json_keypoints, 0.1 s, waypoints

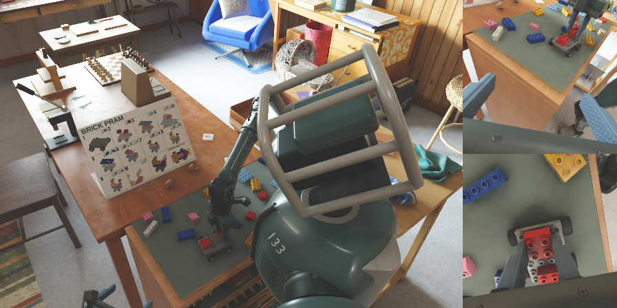R 266 -312 72, 1 0 -100, -55 83 0, 31. L 485 -21 149, -30 -84 -45, -94 34 0, 110. Base. Camera 169 450 1055, 6 -77 -64, -100 -7 -1
{"right": {"points": [264.5, -311.9, 192.2, 280.0, -332.7, 72.3, 252.1, -290.4, 72.1]}, "left": {"points": [521.0, 80.0, 202.7, 423.5, 0.9, 149.0, 545.9, -43.0, 148.9]}, "base": [0.0, 0.0, 0.000]}

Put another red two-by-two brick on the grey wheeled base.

{"right": {"points": [264.1, -311.9, 186.7, 276.0, -329.0, 66.7, 253.0, -294.3, 66.7]}, "left": {"points": [521.0, 80.0, 202.7, 423.6, 0.9, 149.0, 545.9, -43.0, 148.9]}, "base": [0.0, 0.1, 0.000]}
